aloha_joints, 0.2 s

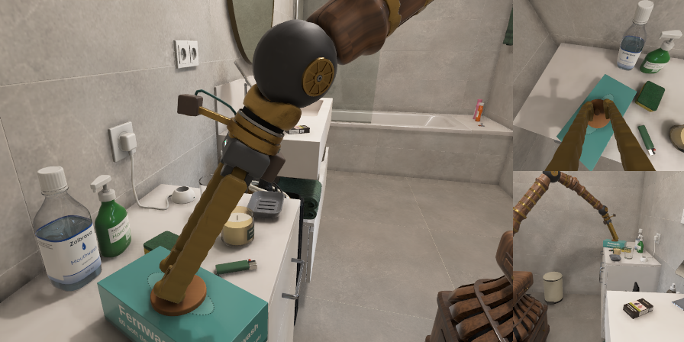R joints -36 35 87 -15 30 25, 926 608 69, 46 18 -87, 37 -93 0, 27. Camera 720 930 367, 24 -90 -37, -97 -26 0
[-0.627, 0.614, 1.512, -0.253, 0.521, 0.439, 0.19]

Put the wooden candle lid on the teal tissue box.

[-0.628, 0.611, 1.511, -0.255, 0.524, 0.440, 0.19]
